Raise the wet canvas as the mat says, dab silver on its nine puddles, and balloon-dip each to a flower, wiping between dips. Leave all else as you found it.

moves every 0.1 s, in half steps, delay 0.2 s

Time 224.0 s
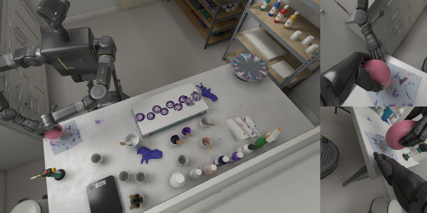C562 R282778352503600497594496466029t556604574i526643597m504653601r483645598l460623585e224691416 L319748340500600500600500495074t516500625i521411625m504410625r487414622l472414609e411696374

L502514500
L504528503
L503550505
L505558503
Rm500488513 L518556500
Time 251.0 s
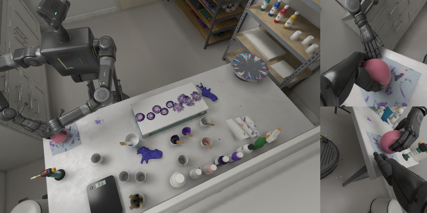C562 R282778352503600497594496466029t556604574i526643597m504653602r483645598l460623585e224691416 L326761337500600500600500495073t516499624i521412626m504410625r488414622l472415609e414706376

L593484476e564488505
L577458481e555472499
Rm499487512 L560428488500498498500e549458498
L563408501500490498500e567452504
L582400517500478500500e595448515
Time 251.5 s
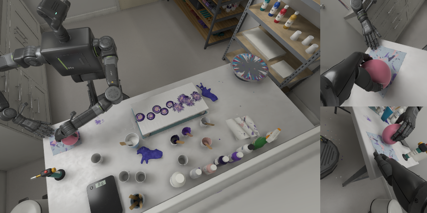C562 R282778352503600497594496466029t556604574i526643597m505653603r483645598l460623585e224691416 L344756332500600500600500495073t516499624i521412626m504410625r488414622l472415609e427705377

Rm499488511 L617414534500466500500e635452540
L645430548500456500500e654460566
L666454557502450500500e661470592
L671470560502448500500e654476615
L673484560502448500500e640480633
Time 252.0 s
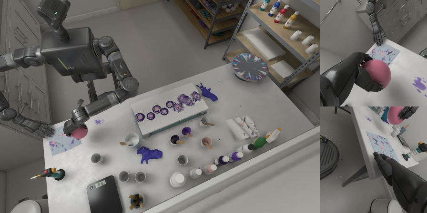C562 R282778352503600497594496466029t556604574i526643597m504653602r483645598l460623585e224691416 L374736340500600499597500523073t516499624i521412626m504410625r488414622l472415609e460693389

L676486559502448500500e621480645
L678488559502448500500e604480658
L678488559502448500500e584478666
L677490561502450498500
L676488559502450498500
